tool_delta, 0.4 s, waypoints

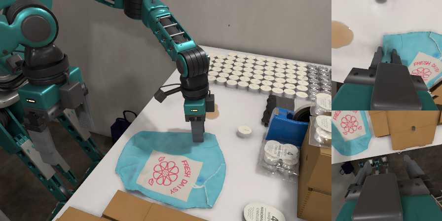R -172 351 413, 8 100 -4, -37 -1 -93, 94. L 92 512 627, 13 99 -3, -16 -1 -99, 28. Camera 527, 0 57 82, 100 -1 0

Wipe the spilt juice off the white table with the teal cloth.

R500500500 L499499504501500500488
